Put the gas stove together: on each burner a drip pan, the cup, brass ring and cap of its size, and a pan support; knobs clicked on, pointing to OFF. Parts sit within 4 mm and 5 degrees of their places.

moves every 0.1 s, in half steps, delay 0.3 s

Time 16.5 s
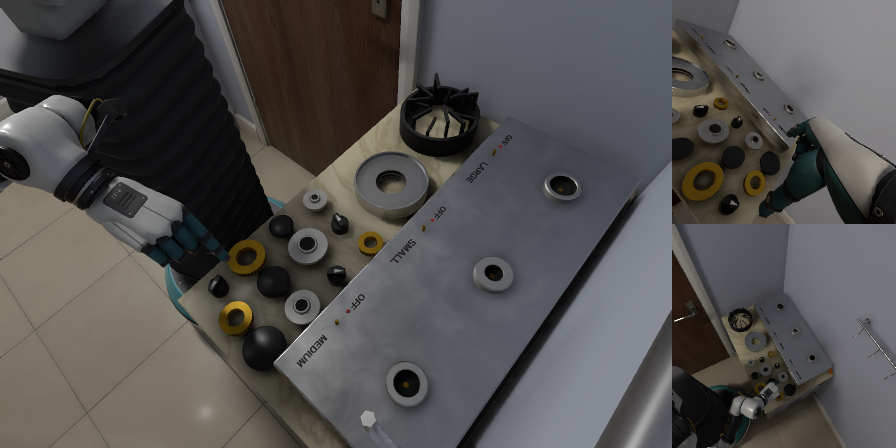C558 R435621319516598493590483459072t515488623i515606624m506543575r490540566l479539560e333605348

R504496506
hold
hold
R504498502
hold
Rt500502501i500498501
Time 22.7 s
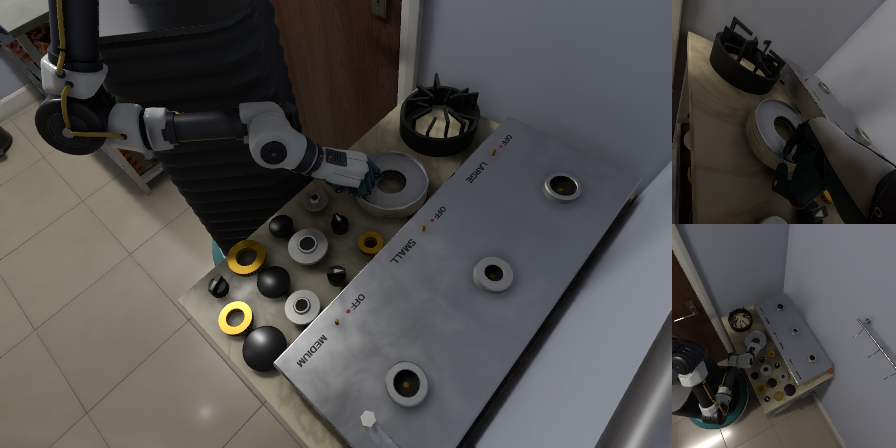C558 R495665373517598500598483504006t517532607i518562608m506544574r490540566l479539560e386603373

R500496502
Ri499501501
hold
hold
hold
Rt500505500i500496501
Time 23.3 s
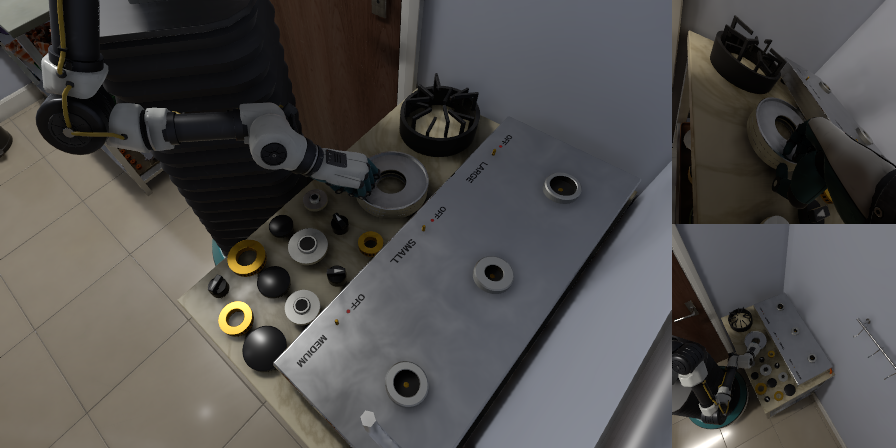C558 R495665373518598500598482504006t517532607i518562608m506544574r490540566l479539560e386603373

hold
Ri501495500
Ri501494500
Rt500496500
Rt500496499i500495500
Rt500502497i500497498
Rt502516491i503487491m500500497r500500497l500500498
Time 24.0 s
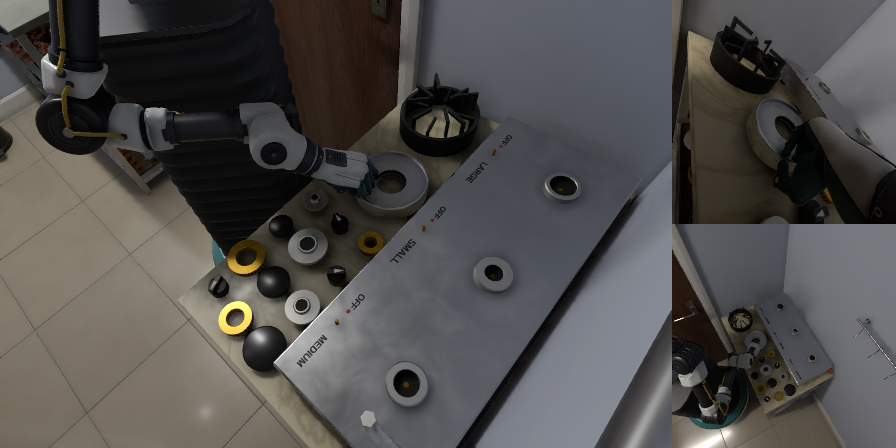C558 R495665373518598500598482504000t517536607i519555608m506544574r490540566l479539560e386603373

Rt504526483i505480483l500500497
Rt505527480i506477480m500500497r500500497
R502496502t505527480m500500497r500500497l501500497
R502484502t505527479i506475478m500500497r500500497
R502466502t505527478m500500497r500500497l500500498
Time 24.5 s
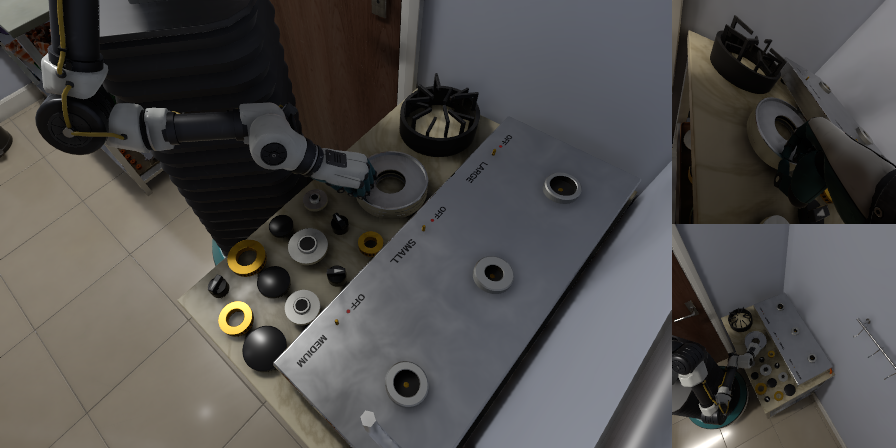C558 R495665373517598500598483504000t518538605i519552607m506544571r490540563l479539557e386603373

R506446500m500500497r500500497l500500498
R510434492500498500500
R521428471i507474476m500500497r499501497l500501498
R534426451500500500500
R548438430500508500500
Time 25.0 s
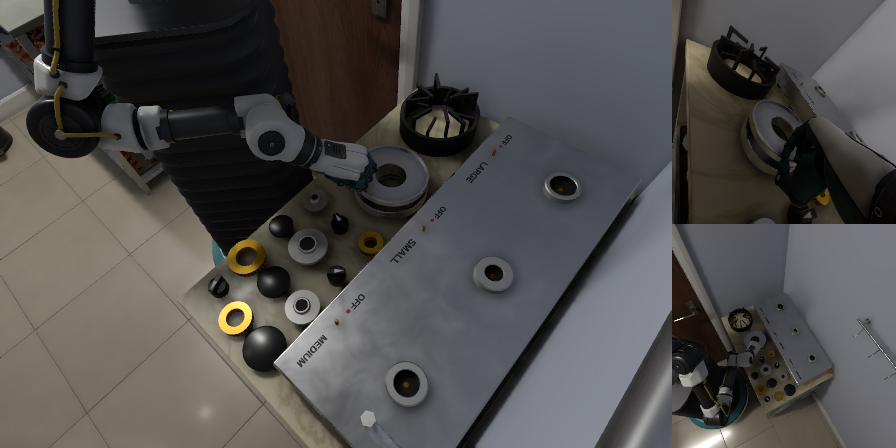C558 R496655372517598500598483504000t517539606i519553608m506544567r491540559l479539554e385599365

R555452414500516500500m500501498r500501499l500501499
R561468406500522500500
R565478402500524500500
R565490402500524500500r500501499l500501499
R567498402498522498500
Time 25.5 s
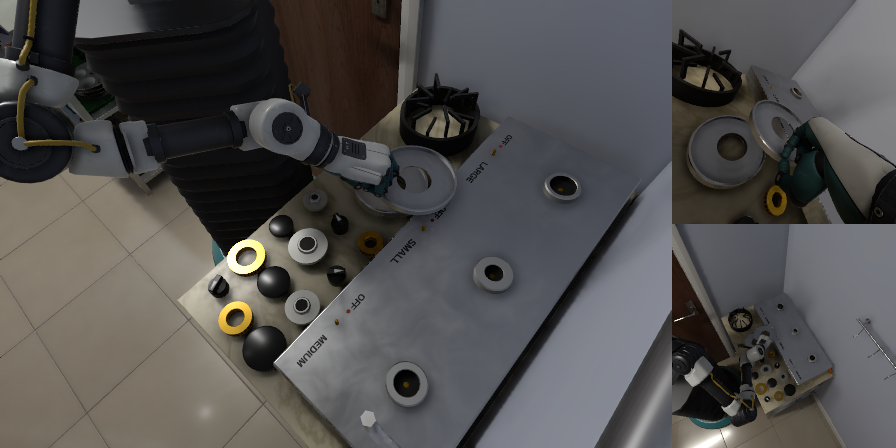C558 R507642352517599499598483495000t517539606i519553608m506545563r490541557l478541552e400578335

R567508404498516498500
R565516406498512500500
R557522422500508500500
R546522442
R529516467
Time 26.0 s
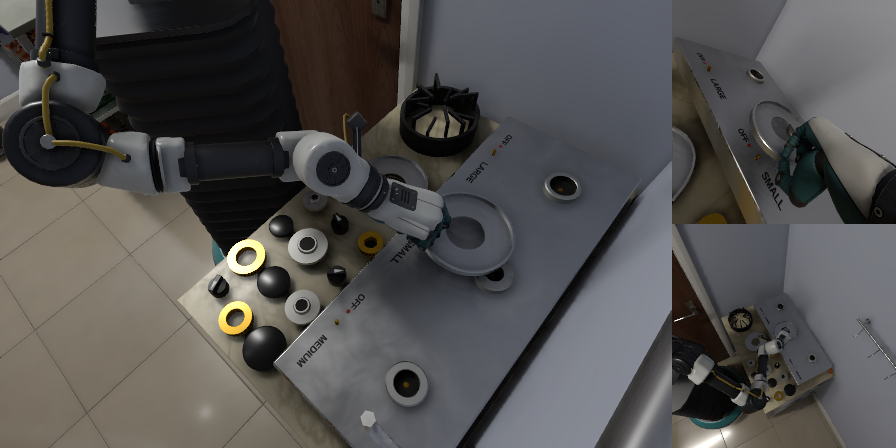C558 R524643326516599497596483479000t517539606i519553608m506545563r490542556l478542551e414583335

R512506490
hold
R498496504498500498500
hold
hold
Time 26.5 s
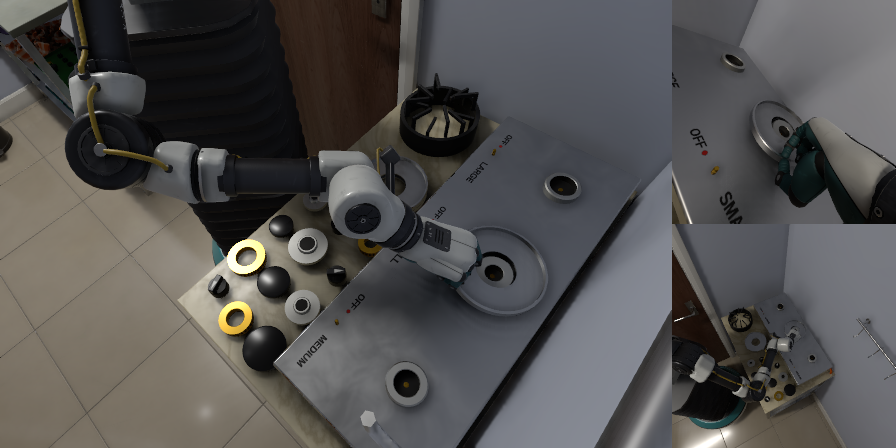C558 R531646317516599497596483477000t517539606i519553608m506545563r490542556l478542551e421589339

hold
hold
R500496500
R498496500
hold
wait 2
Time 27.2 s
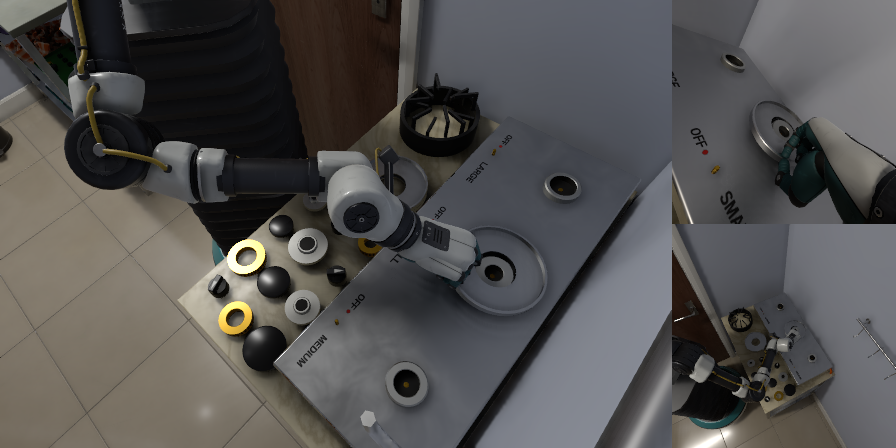C558 R531646317517598496596483477000t517539606i519553608m506545563r490542556l478542551e421589339

R498498500498500494500
R498500498495500484500
R496504498495500484500
R496506500
R498508502
R500510504
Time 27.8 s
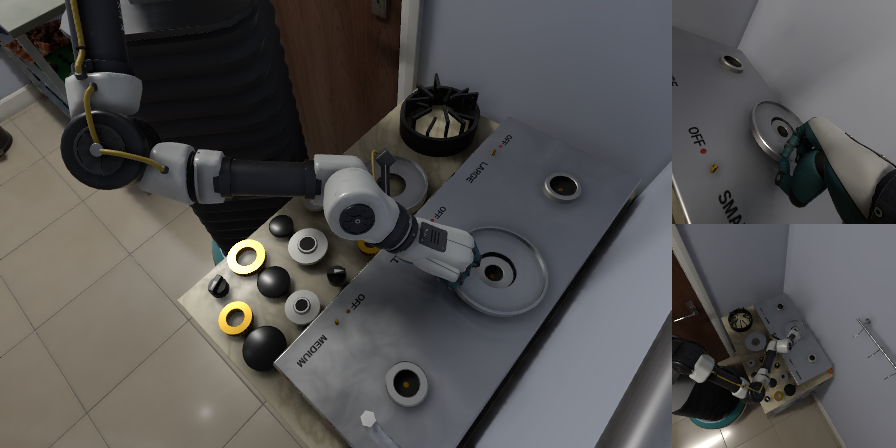C558 R530647316523597494595476478000t517539606i519553608m506545563r490542556l478542551e418589339

R502508504
R502508502
R500508502
R498508502
R498506502
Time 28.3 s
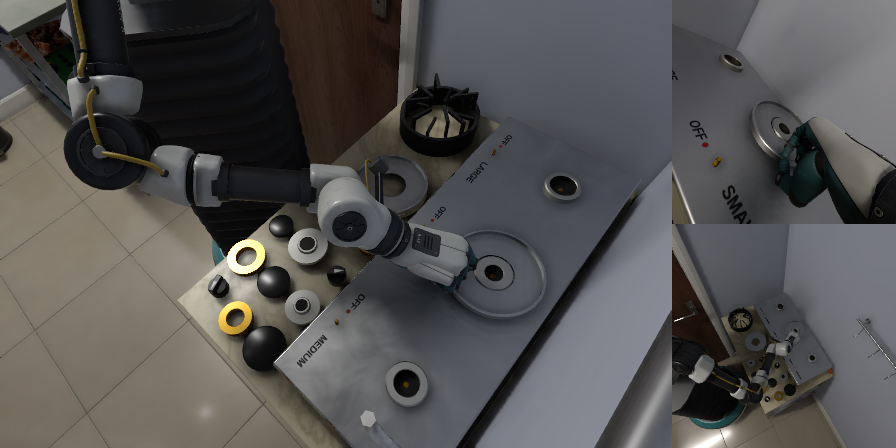C558 R530650316525597494594474478000t517539606i519553608m506545563r490542556l478542551e419592341

hold
hold
R500500502t505523483i506477480r500501500
Rt502511494i503489493
Rt500499500i500501500r500499500
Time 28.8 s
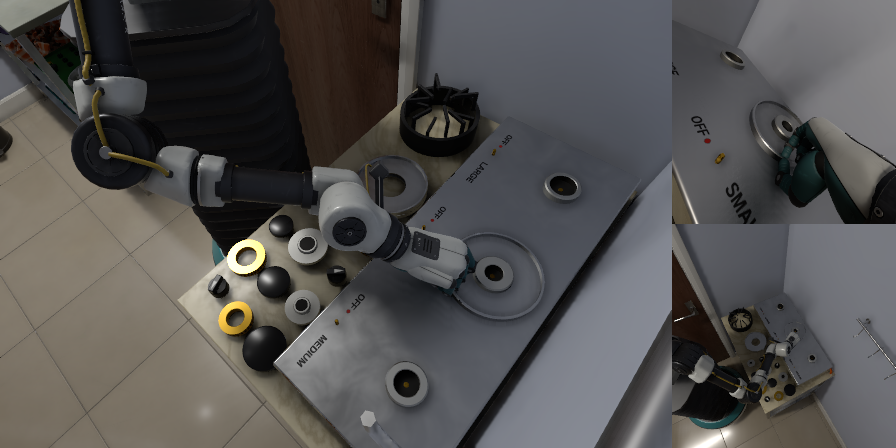C558 R530652316525597494594474478000t517539606i519553608m506545563r490543556l478542551e419593342

Rt500497500i500503500r500499500
Rt500495500i499505500
Rt501491501i499510500m500499504r500499504l500499503
Rt501490502i499508500m500498507r500499503
Rt501490502i500504500m500498507r500499507l501498506
Rt501492502m500500506l500499503
R496494502t501493502m500501504l500500503
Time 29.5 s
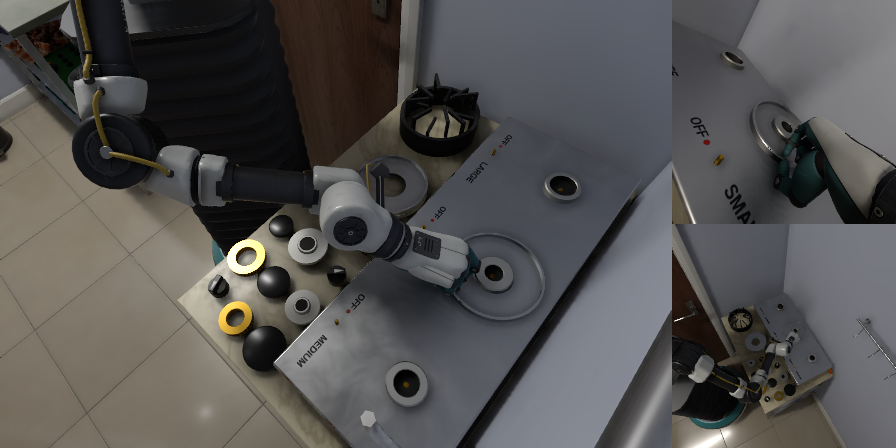C558 R531651316525597494594474478004t517533605i518562608m506543567r490541559l478541553e420593342

R496480502t501495501m500501503r500500502l500500502
R485472519500496498500t500497500r500500502
R472476545500488500500t500503500
R451488572500482502500t499505500l501500501
R437496588500478502500r500500501
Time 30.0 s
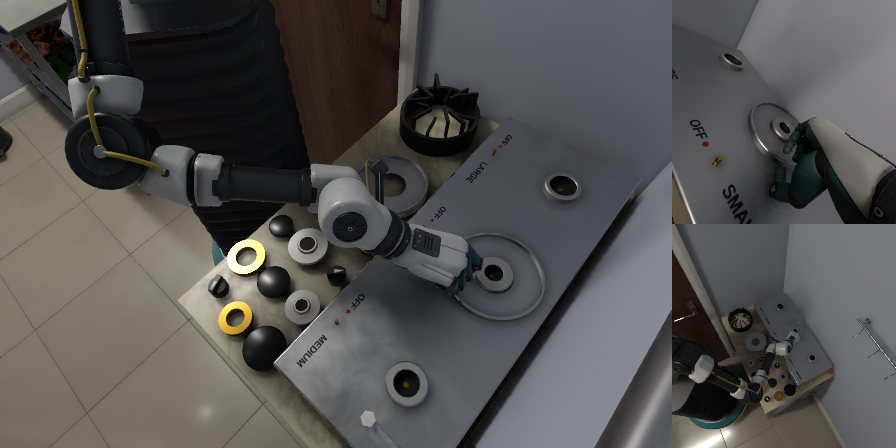C558 R529648317525597494594475479012t518526607i518563608m506544574r490540565l478540558e417590340

R429504597502474502500
R428512601502472504500l500499501
R430524601502472506500t500501500
R433536596500470508500
R441546594500470508500
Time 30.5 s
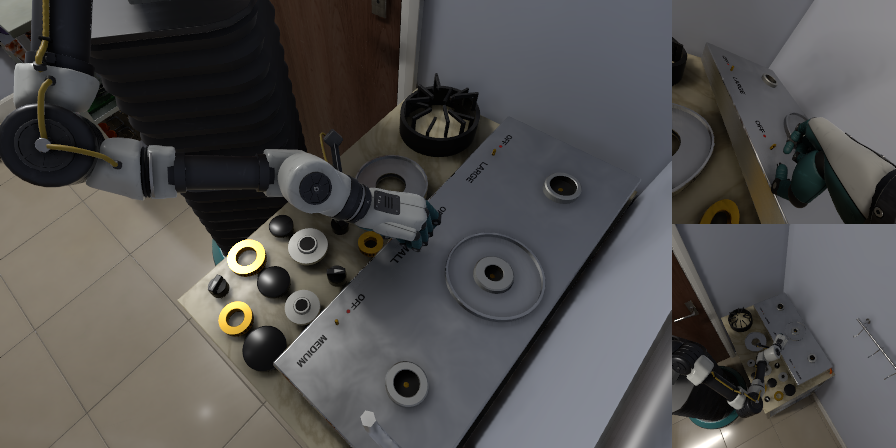C558 R513648339524597499597476498007t517531607i518563608m506544574r490540566l479539559e403581336

R449554594500470506500
R463548581500474504500
R472538567500478504500
R485522541500486504500
R497508516
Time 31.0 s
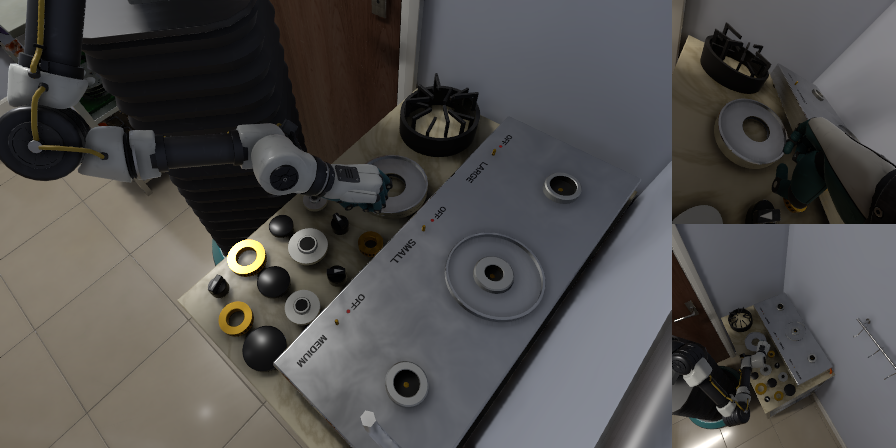C558 R498660363518598504596481522007t517531607i518563608m506544574r490540566l479539560e392592350

R502500504
hold
hold
hold
hold
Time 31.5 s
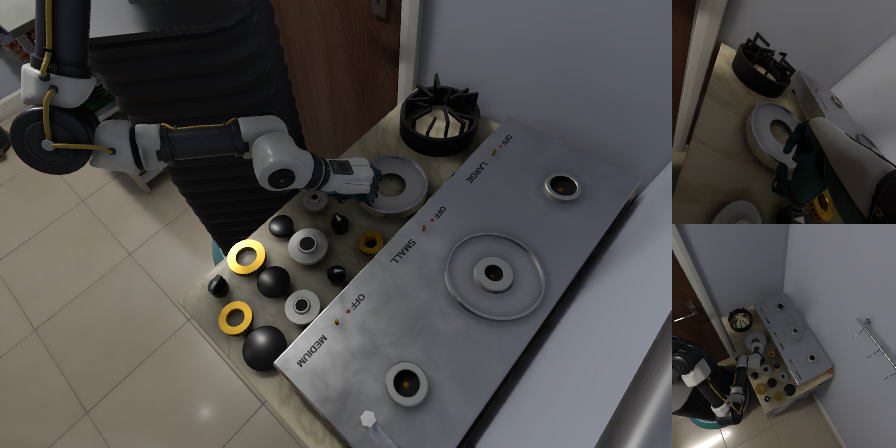C558 R496663368516599505594483528007t517531607i518563608m506544574r490540566l479539560e390595354

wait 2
R504500502
R504504502
R502506502500500498500
R502508502
R502508502
R502508502
R502508502
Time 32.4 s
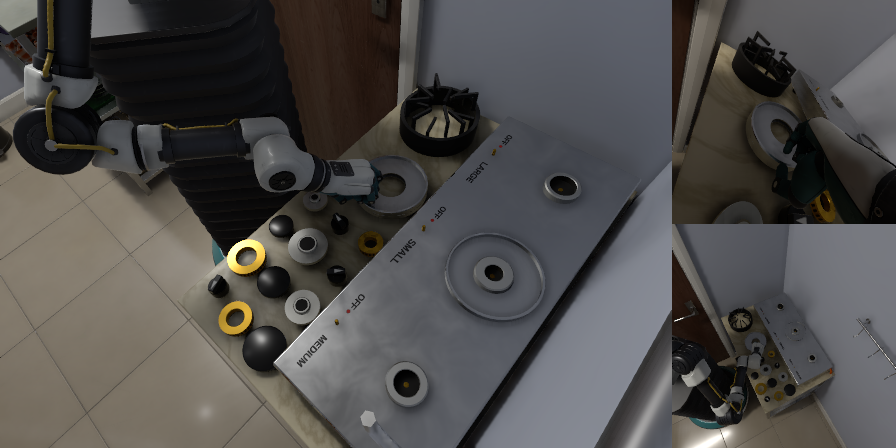C558 R496665368517598505594482528007t517531607i518563608m506544574r490540566l479539560e391596356

R502508502
R500508502
R500506502
R502504502
hold
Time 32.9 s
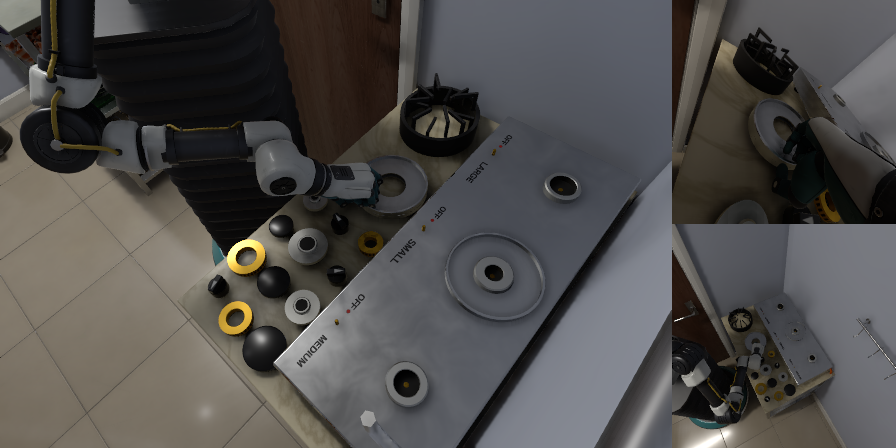C558 R497668368517598505594482528007t517531607i518563608m506544574r490540566l479539560e391597357

R500498502i499500501
hold
Ri499501501
R502498500
hold
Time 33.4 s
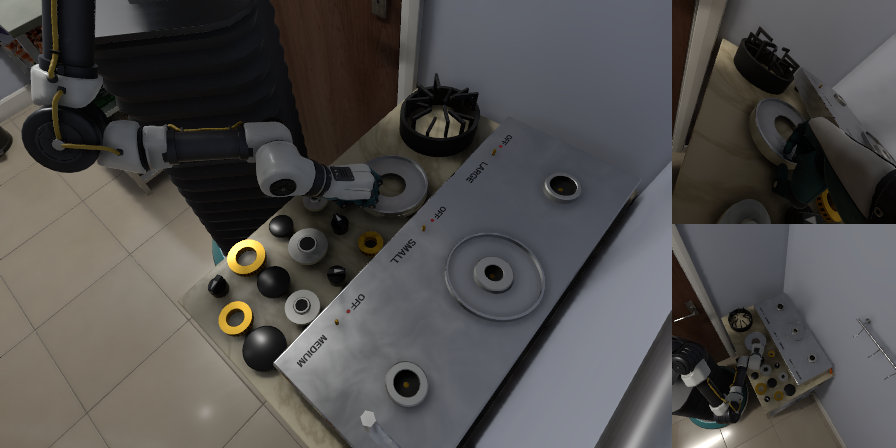C558 R497668368517598505594482528006t517531607i518562607m507544574r490540566l479539560e391598358

hold
Rt500505500i500495501
Ri500495500
Ri500495500
Ri500495500
Ri500495500
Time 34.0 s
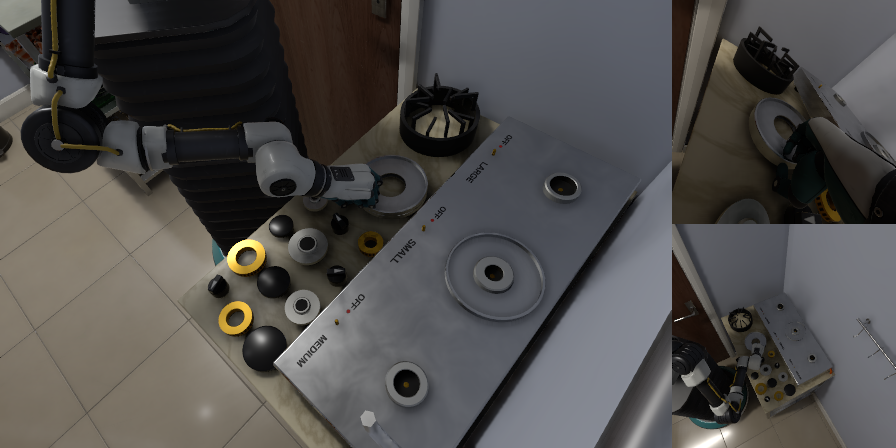C558 R497668368517598505594482528002t517535607i518560608m507544574r490540566l479539560e391597357

Rt500496499i500495500
Rt500496500i500495500
Rt502509495i502492495m500500499r500500499l500500499
Rt503522487i504484487m500500497r500500497l501500497
Rt505530479i506478480
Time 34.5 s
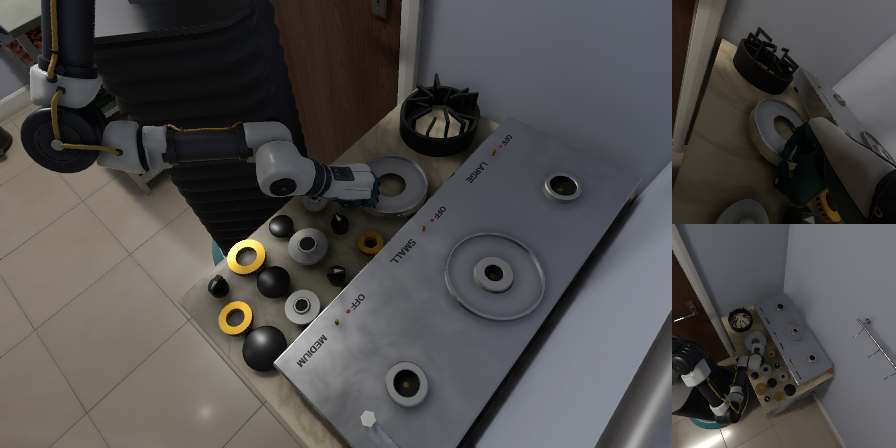C558 R497668368517598505594482528000t517533606i519553607m507544574r490540566l479539560e391597357

R502490504t504527480i505478480m500500497r500500497l501501497
R502474504t505528479i506476479m500500497r500500497l501500497
R506454506500502500500t505528477i506476477m500500497l500500498
R512434510500506500500m500500497r500500497l500500498
R530416513500510500500
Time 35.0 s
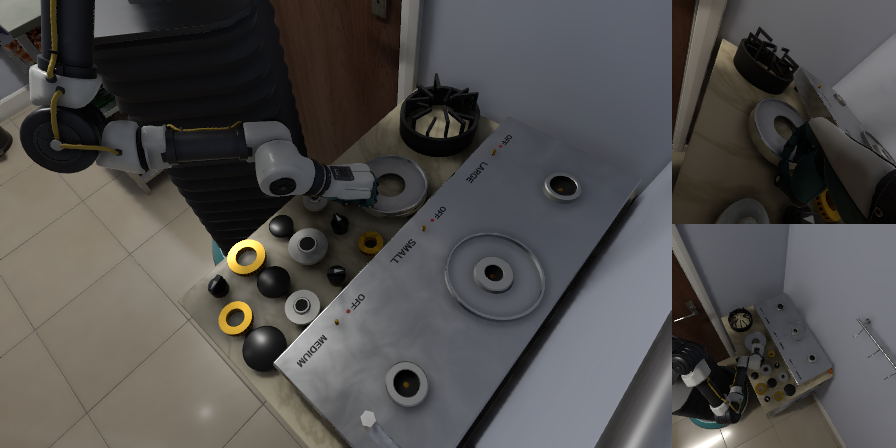C558 R497665368517598505594482528000t517538606i519552608m507544569r491540562l479539555e391596356

R556404512500514500500t507526478i507475475m500500497r499500497l500501498
R586408503500514500500
R610428486498510500500t507526479m500500497r500501498l500501498
R623456472
R631478463500504500500
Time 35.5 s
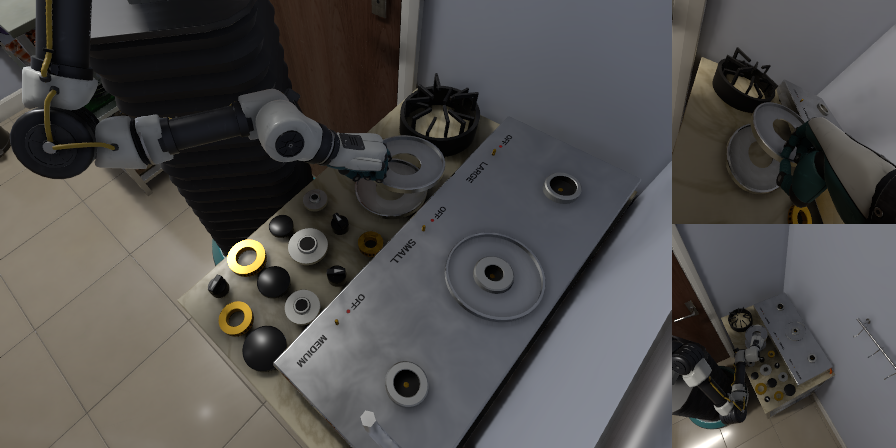C558 R507645370517598504597482519000t516539606i519552608m507544565r490540558l479540553e398595350

R631492459500504500500m500501499r499501499l500501499
R629502461500506500500
R629510463498510500500
R629518465498514498500r500502499
R619522470498516498500
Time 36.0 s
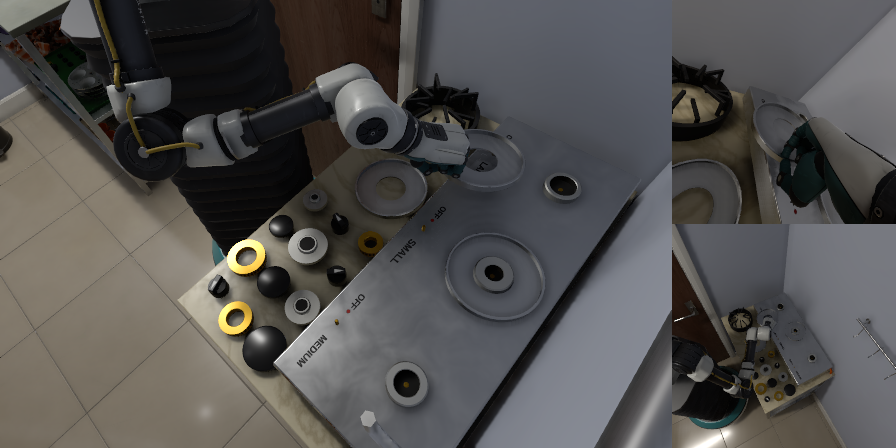C558 R540640360516599503597483515000t515539606i519552608m507545563r490542557l478541551e430605358

R593522479498514498500
R562518488498510498500
R528508495498506498500
hold
R496498500
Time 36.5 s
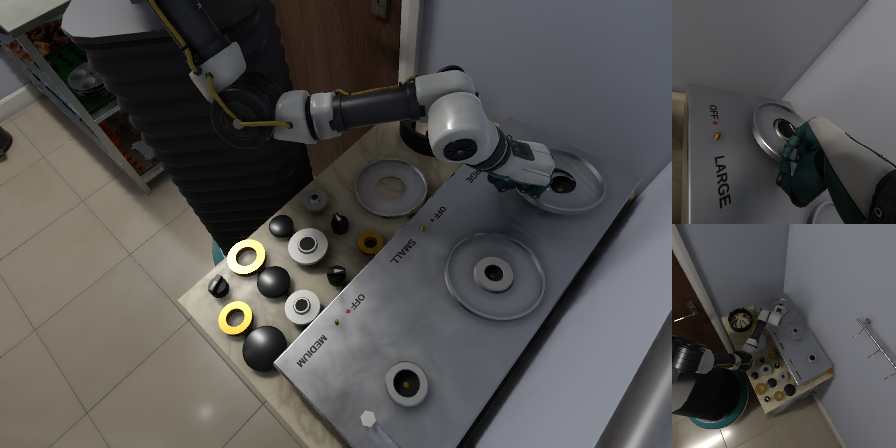C558 R568646353516599501599484504000t515539606i519552608m507545563r490543556l478541551e459603371

hold
hold
R498496504512500492500
R494496506522500487500
R492496502518500489500
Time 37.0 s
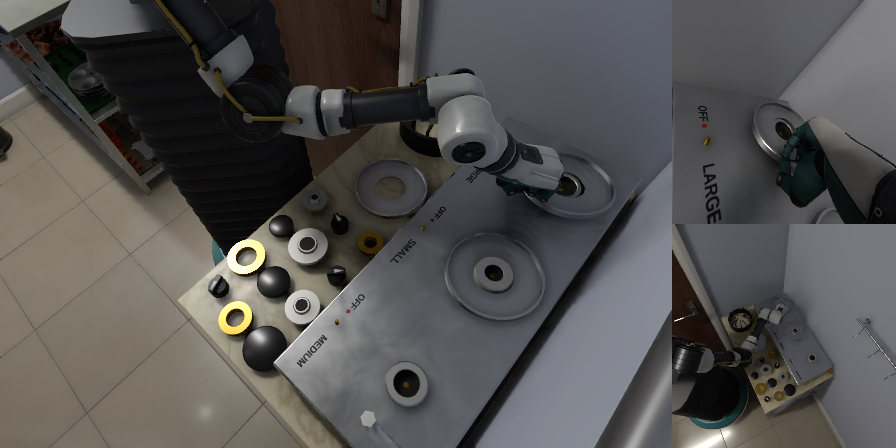C558 R568647352517599500599483503000t515539606i519552608m507545563r490543556l478541551e460603372

hold
hold
hold
hold
hold
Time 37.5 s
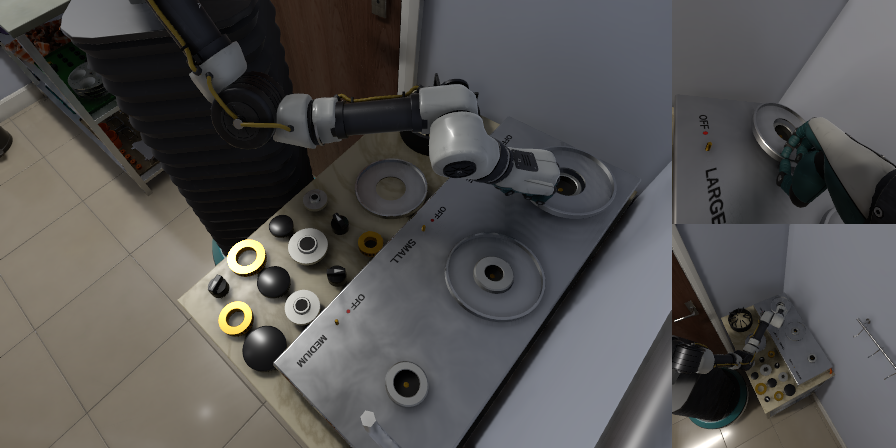C558 R568646353523597511597477501000t515539606i519552608m507545563r490543556l478541551e457603369

R496496502
hold
hold
hold
Rt508526480i507475474
R498496500
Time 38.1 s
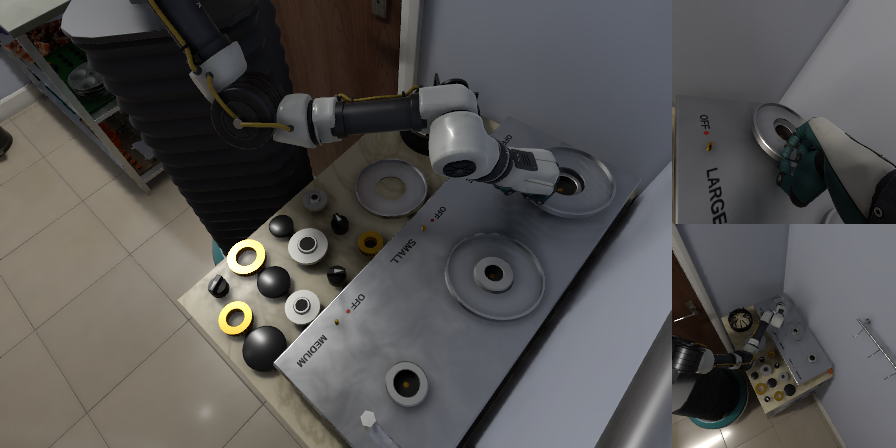C558 R568646353523597511597477501000t515539606i519552608m507545563r490543556l478541551e456603369

R498500500
R498504500502500500500
R498506502
R498506502
R498506502
R498508502
R498508502
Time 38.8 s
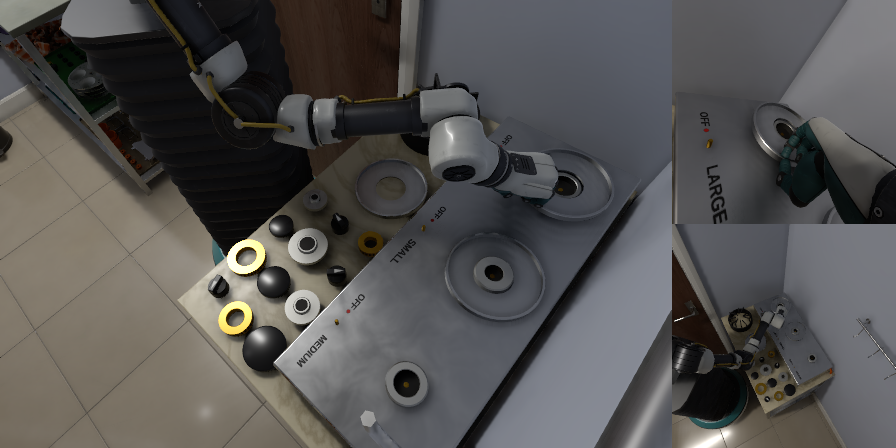C558 R568649353523597512597477501000t516539606i519552608m507545563r490543556l478541551e457603369

R498508504
R498506502
R498506502
hold
R498496502
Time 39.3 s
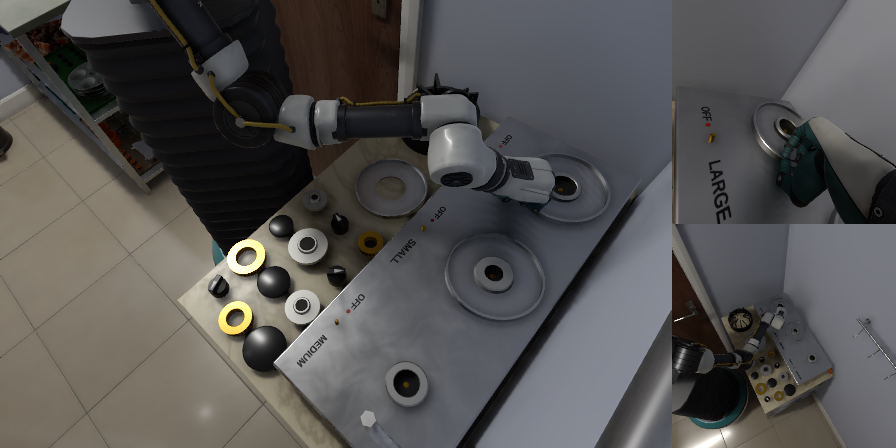C558 R568652353523597512597477501000t516539606i519552608m507545563r490543556l478541551e457603370

hold
hold
hold
hold
hold
Rt508524483i507476477
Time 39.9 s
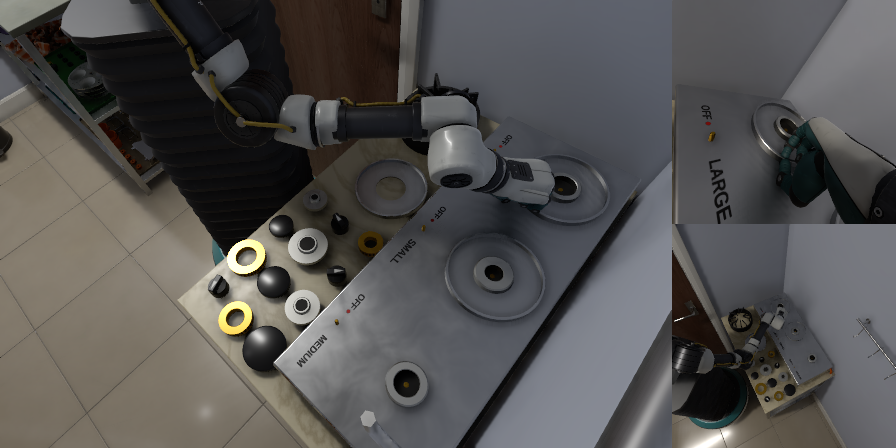C558 R568652353523597512597477501000t516539606i519552608m507545563r490543556l478541551e457603370

Rt504512494i503487491
Rt500499500i500501500
Rt500498500i500503500
Rt500495500i500505500
Rt501490501i499510499m500499504r500499502l500499501
Rt502490502i499508500m500499506r500498506l501498505
Rt502491501m500500506r500499504l500499504
Rt502494501m500500506r500497504l501499506
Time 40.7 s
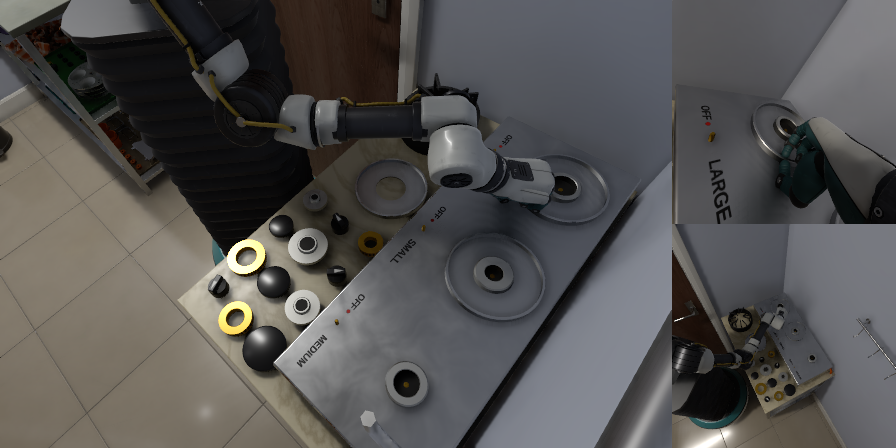C558 R568651353523597512597477501001t516535605i519558608m507544564r490543556l478541551e458603370

R496492502m500500505r500498504
R494478504t501497500l501499504
R478470507498498500500t501499500m499500502l500500502
R450474512498496500500t500504500r500500502
R419486517498494500500t499505499m500500501
